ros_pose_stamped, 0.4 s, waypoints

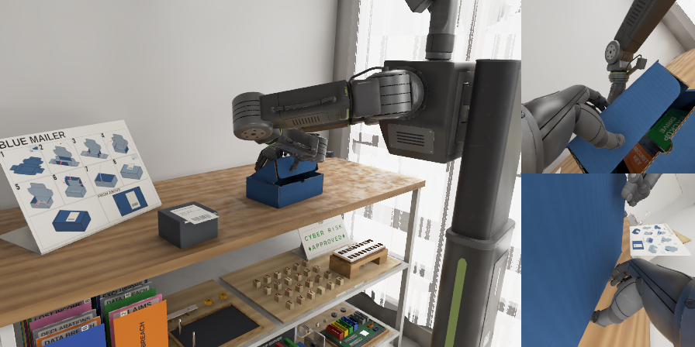R 619 -16 62, 22 4 -97, -2 100 4, 56, tips 13 5 104, 18 73 105, 3 74 105, -10 75 102, -23 75 92. L 492 32 138, 54 -25 -80, -75 29 -60, 53, tips 13 -10 105, 17 -74 106, 3 -76 105, -11 -73 102, -23 -74 92. Base. Camera -381 1107 487, 65 -71 -27, -73 -68 2
right_pose: {position: {x: 0.6189, y: -0.0155, z: 0.0620}, orientation: {x: -0.006, y: 0.993, z: 0.021, w: 0.113}}
right_gripper: {position: 0.0560}
right_thumb: {thumb_x: 0.0127, thumb_y: 0.0048, thumb_z: 0.1043}
right_index: {index_x: 0.0176, index_y: 0.0733, index_z: 0.1047}
right_middle: {middle_x: 0.0033, middle_y: 0.0735, middle_z: 0.1054}
right_ring: {ring_x: -0.0105, ring_y: 0.0746, ring_z: 0.1023}
right_little: {little_x: -0.0230, little_y: 0.0749, little_z: 0.0917}
left_pose: {position: {x: 0.4921, y: 0.0319, z: 0.1376}, orientation: {x: -0.532, y: 0.786, z: -0.271, w: 0.162}}
left_gripper: {position: 0.0526}
left_thumb: {thumb_x: 0.0131, thumb_y: -0.0099, thumb_z: 0.1049}
left_index: {index_x: 0.0170, index_y: -0.0741, index_z: 0.1060}
left_middle: {middle_x: 0.0035, middle_y: -0.0762, middle_z: 0.1052}
left_ring: {ring_x: -0.0105, ring_y: -0.0732, ring_z: 0.1024}
left_little: {little_x: -0.0227, little_y: -0.0743, little_z: 0.0916}
base: {forward: 0.0000, left: 0.0000, turn_left: 0.000}

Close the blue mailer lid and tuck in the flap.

right_pose: {position: {x: 0.6183, y: -0.0150, z: 0.0615}, orientation: {x: -0.008, y: 0.993, z: 0.020, w: 0.113}}
right_gripper: {position: 0.0567}
right_thumb: {thumb_x: 0.0130, thumb_y: 0.0044, thumb_z: 0.1042}
right_index: {index_x: 0.0186, index_y: 0.0748, index_z: 0.1057}
right_middle: {middle_x: 0.0032, middle_y: 0.0730, middle_z: 0.1054}
right_ring: {ring_x: -0.0105, ring_y: 0.0751, ring_z: 0.1023}
right_little: {little_x: -0.0233, little_y: 0.0765, little_z: 0.0916}
left_pose: {position: {x: 0.4938, y: 0.0328, z: 0.1362}, orientation: {x: -0.531, y: 0.786, z: -0.270, w: 0.165}}
left_gripper: {position: 0.0322}
left_thumb: {thumb_x: 0.0130, thumb_y: -0.0165, thumb_z: 0.1039}
left_index: {index_x: 0.0175, index_y: -0.0703, index_z: 0.1054}
left_middle: {middle_x: 0.0035, middle_y: -0.0723, middle_z: 0.1052}
left_ring: {ring_x: -0.0105, ring_y: -0.0685, ring_z: 0.1024}
left_little: {little_x: -0.0228, little_y: -0.0718, little_z: 0.0918}
base: {forward: 0.0000, left: 0.0002, turn_left: 0.000}
